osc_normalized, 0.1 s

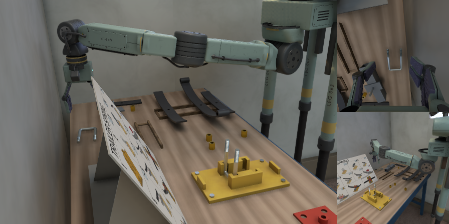R 836 -274 127, 0 0 -100, 91 -41 0, 84. Base. Camera 1094 732 515, -46 -80 -39, -86 51 -3

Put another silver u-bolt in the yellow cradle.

[-0.002, -0.017, -0.081, -0.002, 0.007, 0.022, -0.40, 0.000, 0.000, 0.000]
